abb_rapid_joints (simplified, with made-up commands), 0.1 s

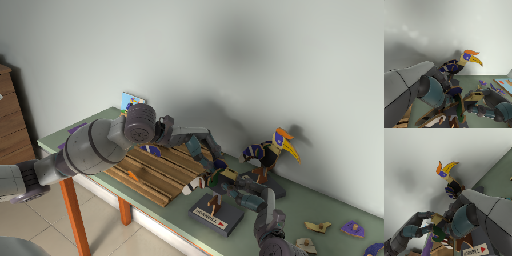R joints 39 31 -3 117 81 -43 57, 696 -136 137, 9 100 -1, 99 -9 -14, 1, tips 22 44 153, 34 64 155, 9 67 154. L joints 76 29 -41 119 40 -71 76, 725 -63 150, 4 -69 -72, -100 -2 -3, 0, tips 22 -47 153, 34 -68 155, 10 -68 155. Torso joints 347. Base. Camera 115 -422 697, 70 51 -51, 59 -80 1
T_ROB_R: MoveAbsJ [39.2,30.7,-3.5,117.4,80.8,-43.4,57.0], v10, fine, tool0;
T_ROB_R: g_MoveTo 0.9;
T_ROB_R: Set_thumb [21.5,44.2,153.2];
T_ROB_R: Set_index [33.6,63.7,154.7];
T_ROB_R: Set_middle [8.8,67.3,154.1];
T_ROB_L: MoveAbsJ [75.5,28.8,-40.9,118.9,39.9,-71.0,75.6], v10, fine, tool0;
T_ROB_L: g_MoveTo 0.2;
T_ROB_L: Set_thumb [21.7,-47.4,153.2];
T_ROB_L: Set_index [34.1,-67.7,154.7];
T_ROB_L: Set_middle [9.8,-68.4,155.1];
Set_torso [347.0];
Set_base [0.0,0.0,0.0];

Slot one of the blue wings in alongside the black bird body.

T_ROB_R: MoveAbsJ [39.3,30.7,-3.5,117.5,80.6,-43.4,57.1], v10, fine, tool0;
T_ROB_R: g_MoveTo 0.0;
T_ROB_R: Set_thumb [24.3,60.2,148.2];
T_ROB_R: Set_index [31.1,53.7,150.7];
T_ROB_R: Set_middle [8.1,61.7,151.3];
T_ROB_L: MoveAbsJ [75.9,28.7,-40.8,119.2,40.0,-71.5,75.8], v40, fine, tool0;
T_ROB_L: g_MoveTo 0.0;
T_ROB_L: Set_thumb [23.7,-63.4,147.2];
T_ROB_L: Set_index [32.1,-58.6,151.6];
T_ROB_L: Set_middle [7.7,-58.3,149.9];
Set_base [-0.1,0.0,0.0];
